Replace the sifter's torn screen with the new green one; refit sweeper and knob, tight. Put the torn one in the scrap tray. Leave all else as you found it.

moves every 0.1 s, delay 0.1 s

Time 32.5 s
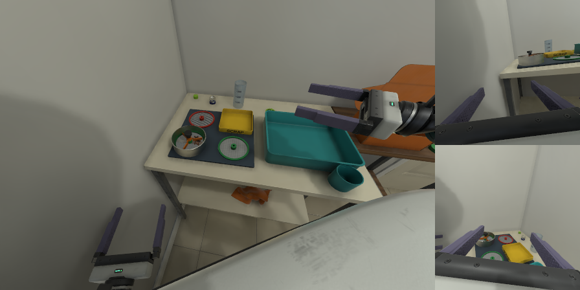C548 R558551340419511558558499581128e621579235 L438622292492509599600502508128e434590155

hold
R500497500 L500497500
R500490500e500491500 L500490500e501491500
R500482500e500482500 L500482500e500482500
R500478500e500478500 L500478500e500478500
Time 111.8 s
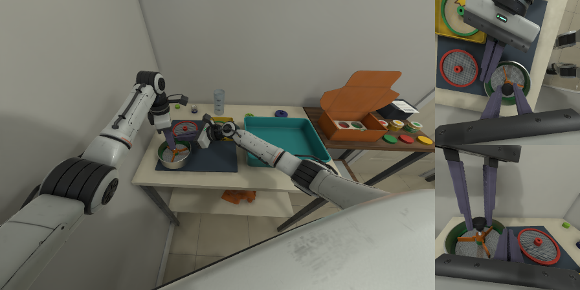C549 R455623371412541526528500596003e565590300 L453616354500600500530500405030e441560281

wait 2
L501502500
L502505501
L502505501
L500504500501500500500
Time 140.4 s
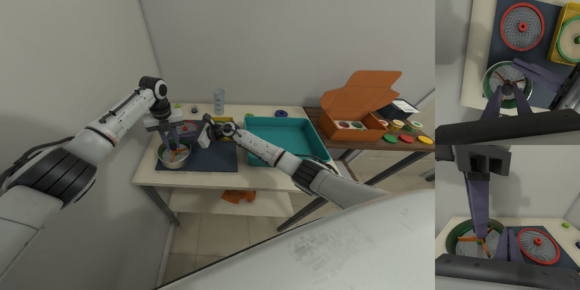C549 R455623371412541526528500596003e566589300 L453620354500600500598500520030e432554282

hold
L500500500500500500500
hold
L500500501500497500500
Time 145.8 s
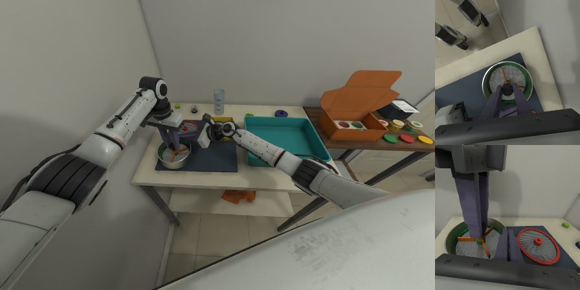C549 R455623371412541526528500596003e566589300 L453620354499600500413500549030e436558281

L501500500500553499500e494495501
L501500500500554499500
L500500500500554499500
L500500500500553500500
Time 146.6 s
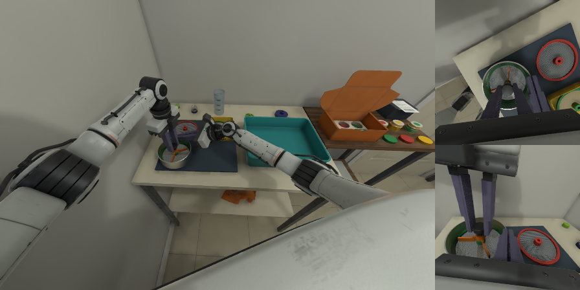C549 R455623371412541526528500596003e566589300 L453620354500600500551500586030e433555281

L500500500500516500500
hold
hold
L500500500500510500500
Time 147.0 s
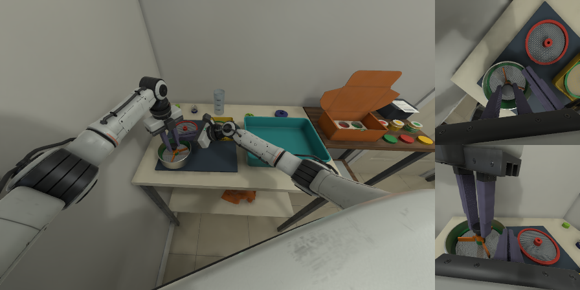C549 R455623371412541526528500596003e566589300 L453620354500600500568500573030e433555281

L500500500500523500500
L500500500500535500500
L500500500500542500500
L500500500500538500500
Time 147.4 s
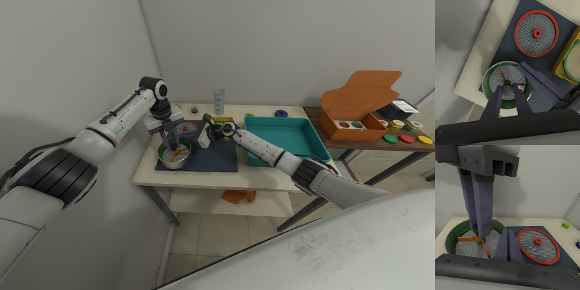C549 R455623371412541526528500596003e566589300 L453620354500600500591500540030e433555281

L500500500500528500520
L500500500500515500500
hold
hold
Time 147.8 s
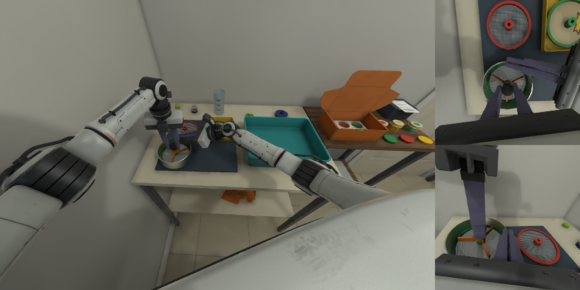C549 R455623371412541526528500596003e566589300 L453620354500600500600500506050e432554281

L500500500500498500500
L500500500500489500500
L500500500500477500500
L500500500500464500500
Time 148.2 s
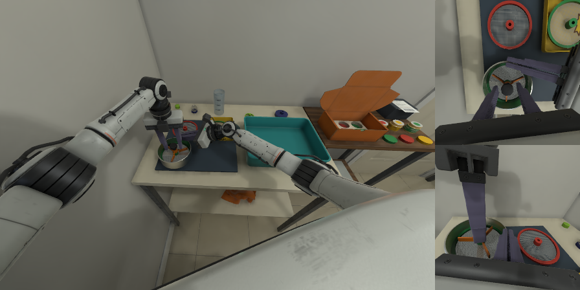C549 R455623371412541526528500596003e566589300 L453620354500600500597500524050e432555281

L500500500500454500500e500500500
L500500500500450500500
L499500500500449500500
L500501500500449500500
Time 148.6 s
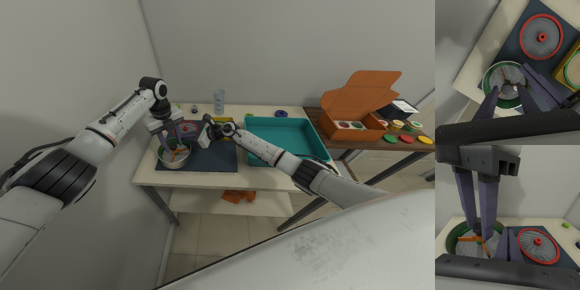C549 R455623371412541526528500596003e566589300 L453620354500600500555500583050e433555281

L500500500500451500500
L500500500500461500500
L500500500500473500460
L500500500500485500460
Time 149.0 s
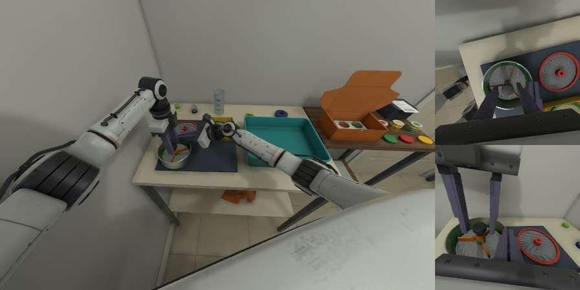C549 R455623371412541526528500596003e566589300 L453620354500600500503500600050e434557281

L500500500500494500460
L500500500500498500463
hold
hold
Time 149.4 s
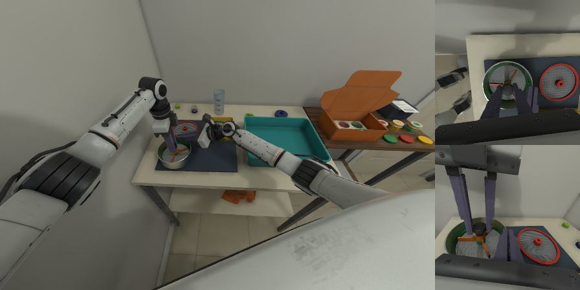C549 R455623371412541526528500596003e566589300 L453620354500600500493500600030e434557281

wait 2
L500500500499518500500
L500500500500536500500
L500500500500541500500
L500500500500538500500
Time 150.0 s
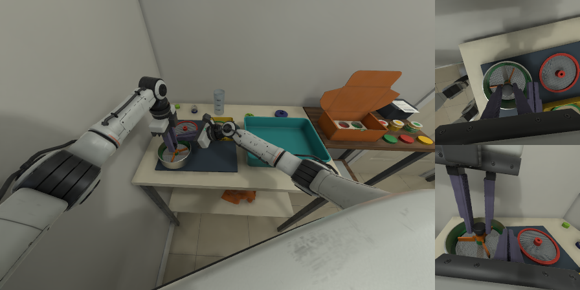C549 R455623371412541526528500596003e566589300 L453620354500600500535500594030e433556281

L500500500500524500500
hold
hold
hold
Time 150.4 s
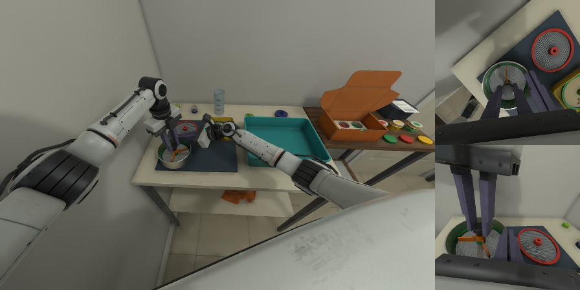C549 R455623371412541526528500596003e566589300 L453620354500600500554500584030e433556281

L500500500500514500500
L500500500500530500500
L500500500500542500500
L500500500500548500500
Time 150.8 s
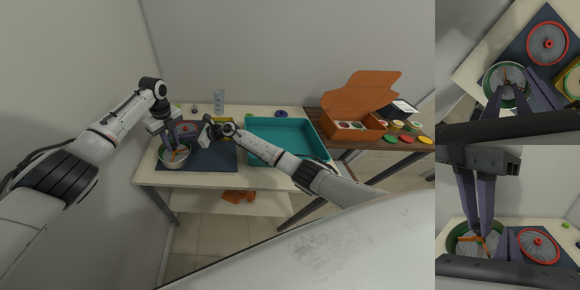C549 R455623371412541526528500596003e566589300 L453620354500600500577500564030e433555281

L500500500500544500500e496495500
L500500500500535500520
L500500500500520500500
hold
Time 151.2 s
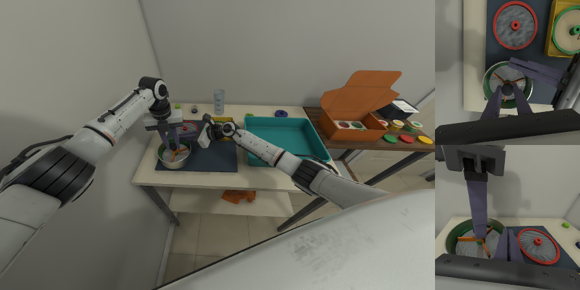C549 R455623371412541526528500596003e566589300 L453620354500600500600500510030e432553282

L500500500500501500500
L500500500500498500500
L500500500500489500500
L500500500500478500500
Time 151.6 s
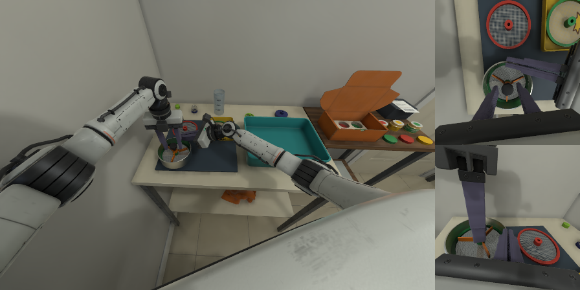C549 R455623371412541526528500596003e566589300 L453620354500600500599500511050e432554282

L500500500500464500500
L500500500500456500500
L500500500500462500500
L500501500500473501460
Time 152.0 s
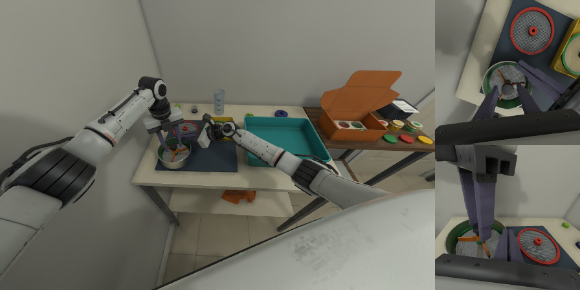C549 R455623371412541526528500596003e566589300 L453620354500600500576500565050e432555281

L500501500500485501460
L500500500500494500460
hold
L499500500500500500467
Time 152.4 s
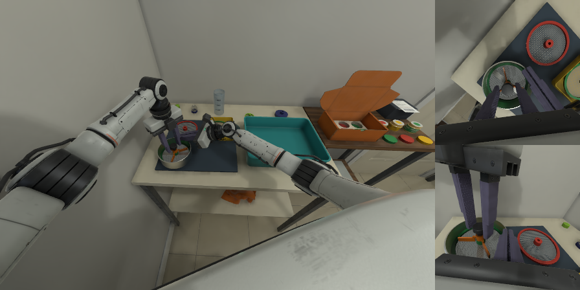C549 R455623371412541526528500596003e566589300 L453620354500600500565500576030e433555281

hold
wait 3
L500500500500513500500
L500500500500526500500
L500500500500530500500
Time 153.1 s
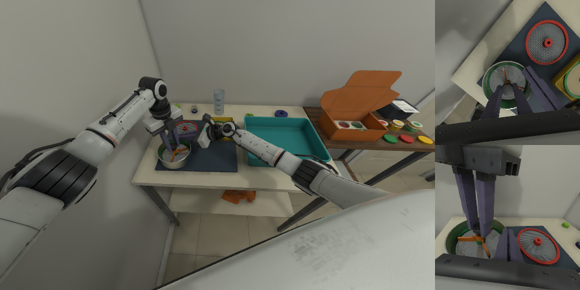C549 R455623371412541526528500596003e566589300 L453620354500600500575500566030e432555281

L500500500500528500500
L500500500500517500500
hold
hold
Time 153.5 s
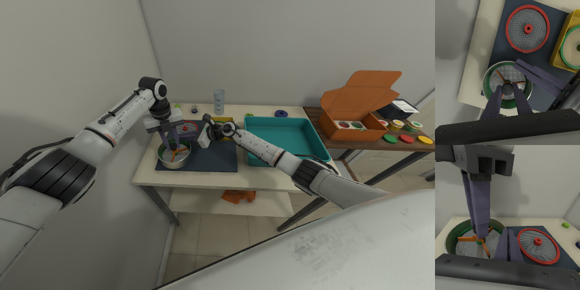C549 R455623371412541526528500596003e566589300 L453620354500600500592500538030e432555281

L500500500500510500500
L500500500500519500500
L500500500500521500500
L500500500500520500520
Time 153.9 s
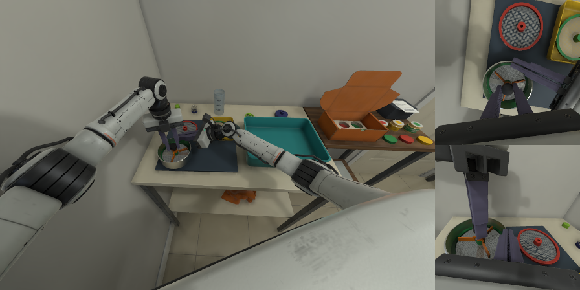C549 R455623371412541526528500596003e566589300 L453620354500600500598500520030e432555281

L500500500500513500500
hold
hold
L500500501500498500500
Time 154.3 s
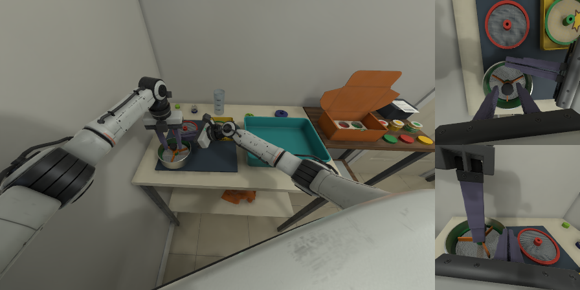C549 R455623371412541526528500596003e566589300 L453620353500600500600500505050e432554281

L500500501500489500500
L500500500500477500500
L500500500500464500500
L500500500500454500500
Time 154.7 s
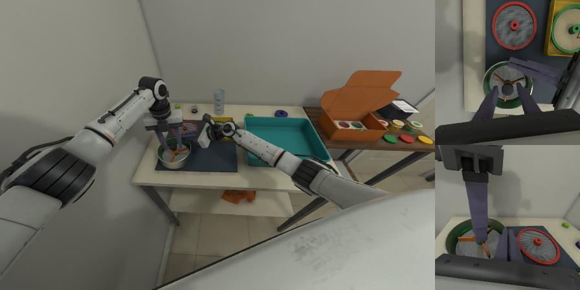C549 R455623371412541526528500596003e566589300 L453620354500600500595500530050e432555281

L500501500500450500500e501500501
L500501500500449500500
L499500500500449500500
L500500500499451500500
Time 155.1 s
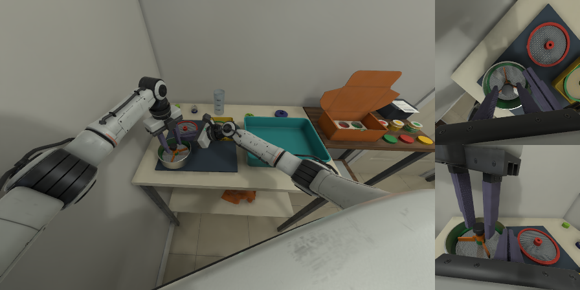C549 R455623371412541526528500596003e566589300 L453620354500600500548500588050e433556281

L500500500499461500500
L500500500500473500460
L501500500500485500460
L500500500500494500460
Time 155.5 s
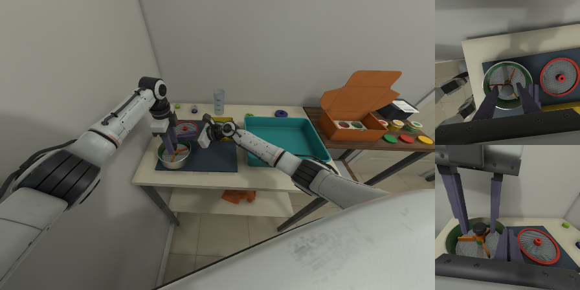C549 R455623371412541526528500596003e565589300 L453620354500600500496500600050e434556281

hold
L500500500500500500460
L500500500500500500490
L500500500500500500490
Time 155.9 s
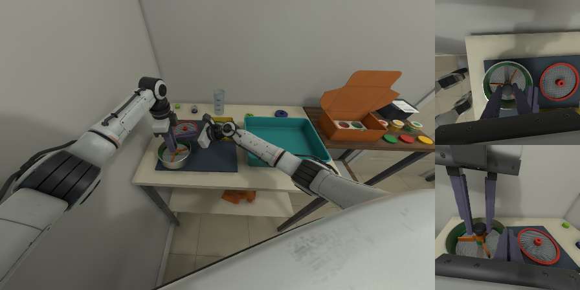C549 R455623371412541526528500596003e566589300 L453620354500600500494500600030e434556281

L500500500500501500490
hold
hold
hold
hold
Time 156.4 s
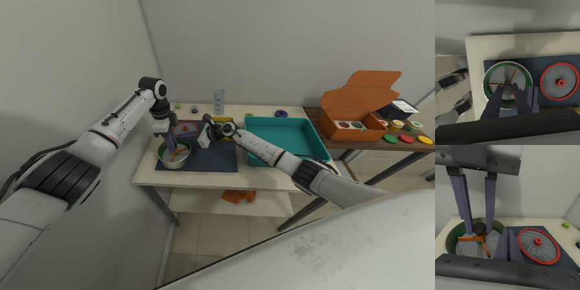C549 R455623371412541526528500596003e566589300 L453620354500600500495500600030e434556281

hold
L500500500500517500500
L500500500500536500500
L500500500500547500500
L500500500500551500500
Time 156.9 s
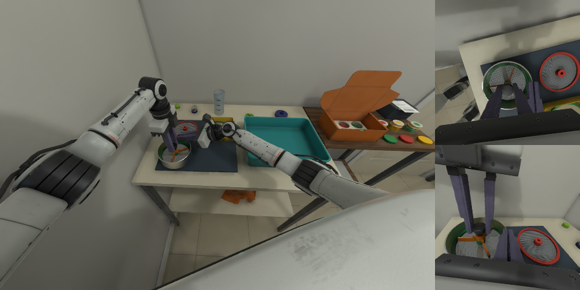C549 R455623371412541526528500596003e566589300 L453620354500600500540500592030e434555281

L500500500501548500500
L500500500501541500500
L500500500500524500500
L500500500500508500500
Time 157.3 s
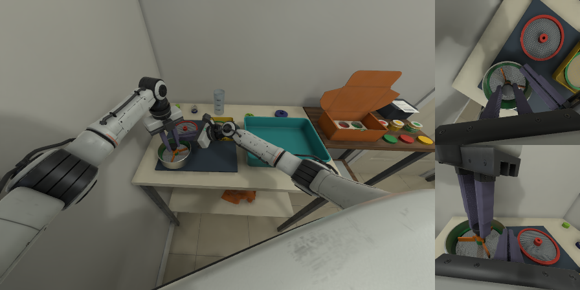C549 R455623371412541526528500596003e566589300 L453620354500600500584500555030e433555281

hold
hold
L500500500500514500500
L500500500500528500500
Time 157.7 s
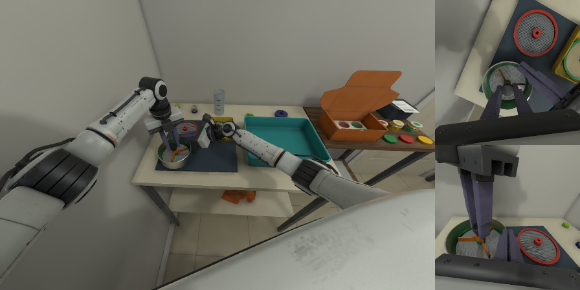C549 R455623371412541526528500596003e566589300 L453620354500600500586500551030e433555281

L500500500500532500500
L500500500500530500520
L500499500500519500500
L500499499500507500500
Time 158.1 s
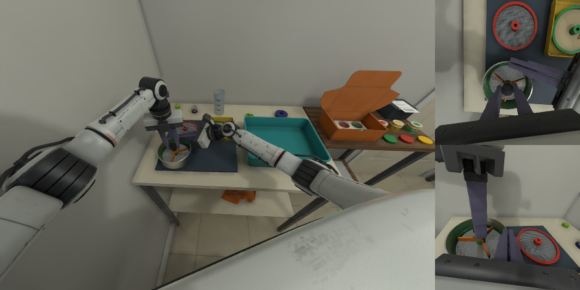C549 R455623372413541526529500596003e566589300 L453620354500600500600500508030e432554281

hold
hold
hold
L501501501500499500500
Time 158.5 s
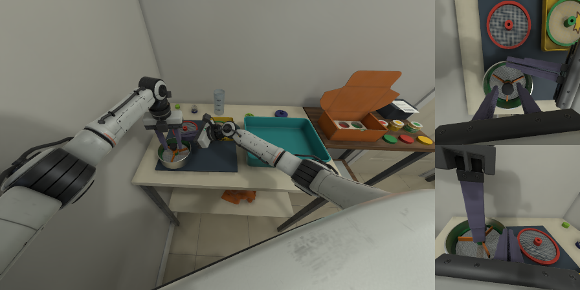C549 R455623372412541526528500596003e566589300 L453620354500600500600500507050e432555281

L500500501500490500500
L500500500500478500500e499498501
L500500500500464500500
L500500500500454500500
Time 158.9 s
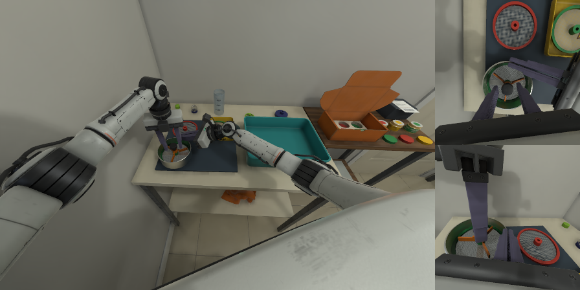C549 R455623372412541526528500596003e566589300 L453620354500600500595500530050e432554281

L500500500500450500500
L500500500500449500500
L500501500500449500500
L500501500500451500500
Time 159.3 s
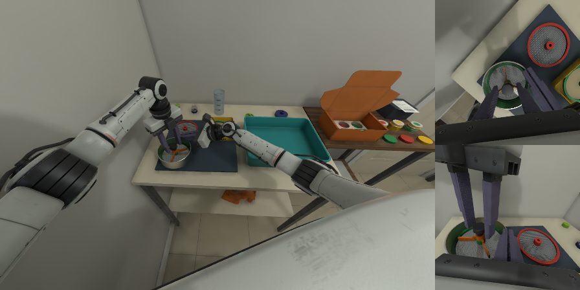C549 R455623372412541526528500596003e566589300 L453620354500600500539500592050e433556281

L500500500500460500500
L500500500500472500460
L500500500500485500460
L500500500500495500460
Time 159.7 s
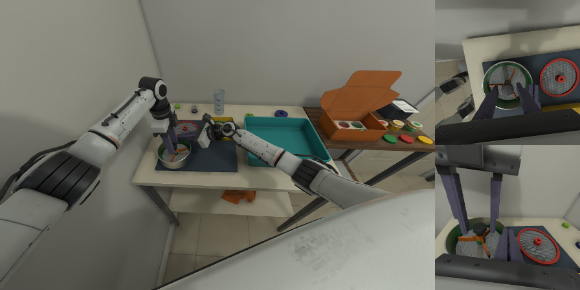C549 R455623372412541526528500596003e566589300 L453620354500600500496500600050e434557281

L500500500
hold
L500500500500500500464
hold
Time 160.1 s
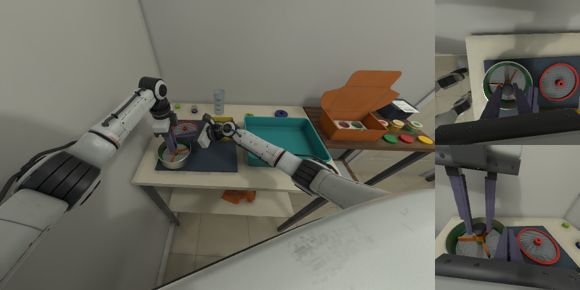C549 R455623371412541526528500596003e566589300 L453620354500600500494500600030e434557281

hold
hold
L500500500500513500500
L500500500500528500500
L501500499499543500500
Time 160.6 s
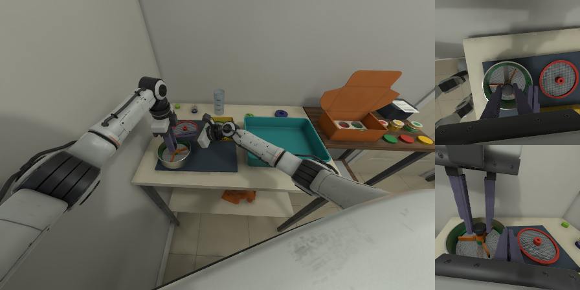C549 R455623372413541527529500596003e566589300 L453620354500600501512499599031e433556281

L501500499499551500500
L502500498499546500500
L500500499500536500500
L500500499500522500500
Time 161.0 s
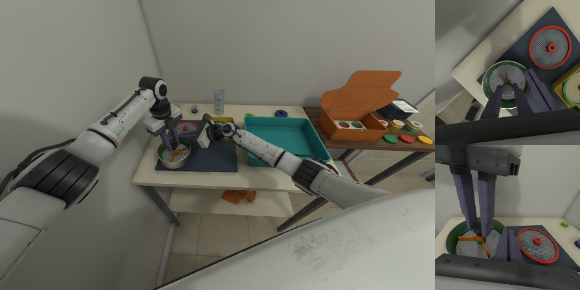C549 R455623372413541527530500596003e566589300 L453620354499600500569500573030e433556281

hold
hold
L500500500500505500500
L500500500500509500500
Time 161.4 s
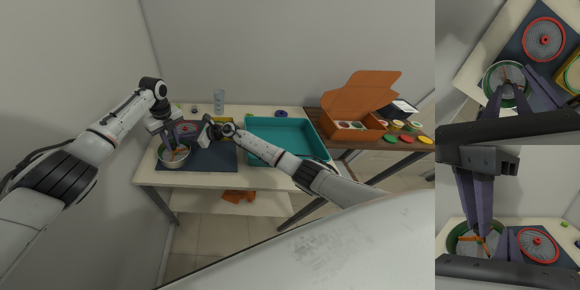C549 R455623372413541527530500596003e566589300 L453620354500600500575500567030e433556281

L499500500500511500500
L500500500500510500500
L500500500500507500500
hold
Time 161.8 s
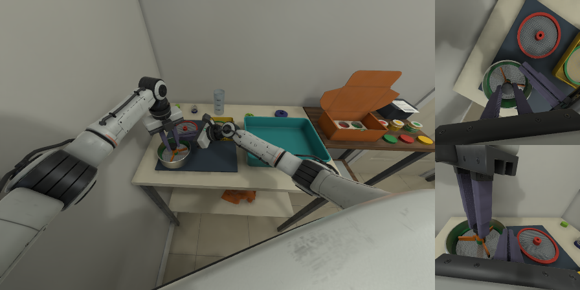C549 R455623372413541527530500595003e566589300 L453620354500600501582500558030e432556281

hold
R499500499500498500527 L500501500499502500520
hold
L500501500500502500500
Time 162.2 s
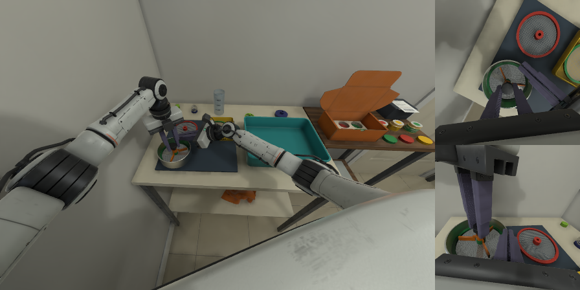C549 R455623372413541527529499596003e566589300 L453620354500600500582500557050e433555281

hold
hold
hold
R500498500 L500498500e498496501
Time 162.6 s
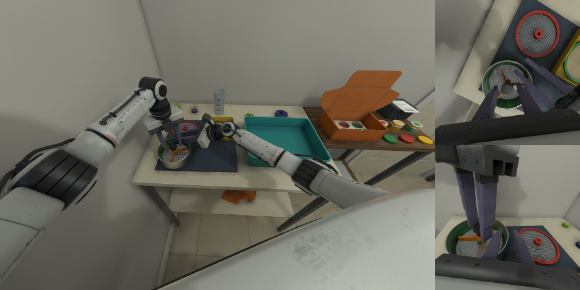C549 R455623371413541526528500596030e566589300 L453620353500600500583500556050e433555281

R502494499 L500492500
R506486499 L499484501
R514476502 L498471503
R521469507 L496461505
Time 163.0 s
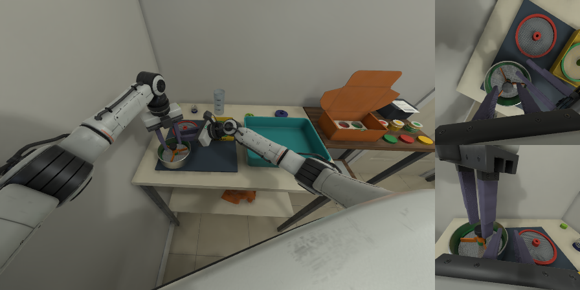C549 R458617372413541526528500596030e570587301 L453613354500600500583500556050e432551282

R526470512 L492458508
R527474515 L488460510
R521481514 L489470509
R513489509 L494481505
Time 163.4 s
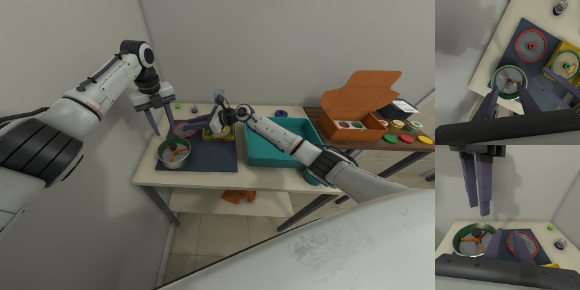C549 R469605377413541526528500596030e577582304 L448596358500600500583500556050e436538284

R506495504 L497492503
hold
R500500500 L500500500
hold
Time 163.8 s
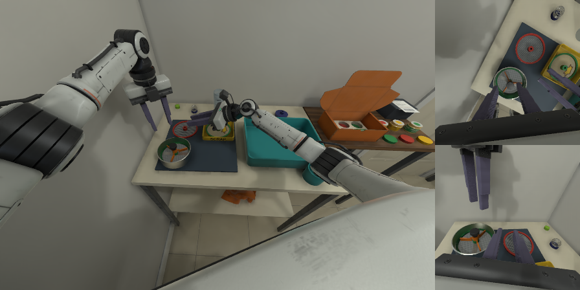C549 R470604378412541526528500596030e578582304 L448594359500600500583500556050e437536285

hold
hold
hold
hold
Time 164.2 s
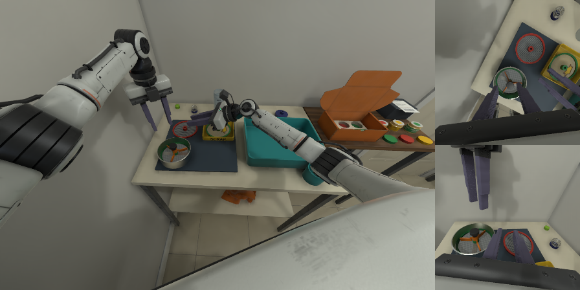C549 R470604378413541526528500596030e578582304 L448594358500600500583500556050e437536285

hold
hold
hold
hold
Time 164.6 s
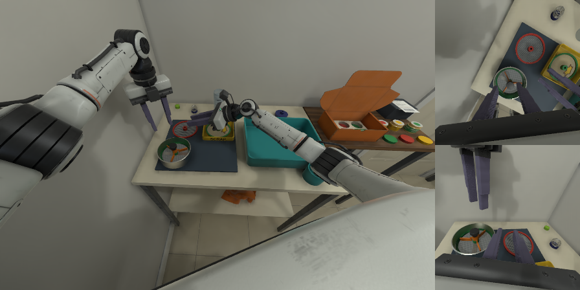C549 R470604378413541526528500596030e578582304 L448594358500600500583500556050e437536285

done
